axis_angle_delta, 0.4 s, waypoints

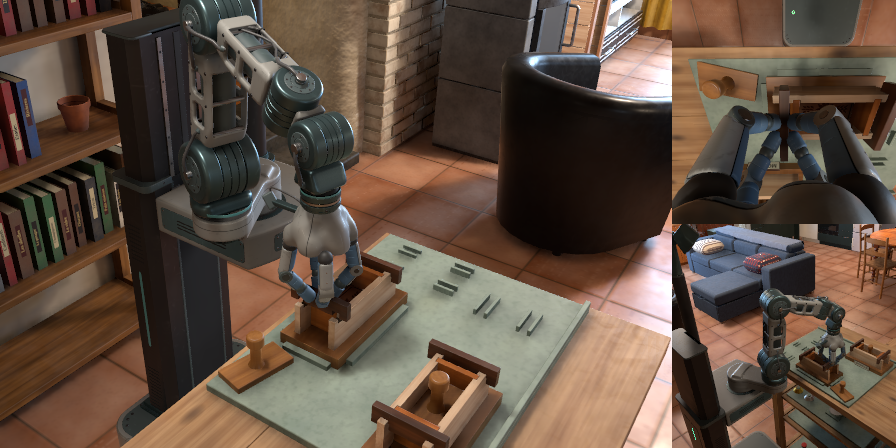R 414 -232 124, 0 2 -100, 71 71 1, 15, tips 0 -17 156, 17 0 155, 0 17 156, -17 0 155. Base. Camera 950 -983 803, -48 71 -51, 82 57 2

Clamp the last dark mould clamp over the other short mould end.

position: 0.0 0.0 -0.9; rotation: 0.60 -0.80 -0.10 0.1; gripper: 0.0; thumb: 0.0 1.9 -1.1; index: -3.2 0.1 -2.2; middle: 0.0 -3.3 -2.3; ring: 3.2 0.1 -2.2
base: 0.0 0.0 0.0
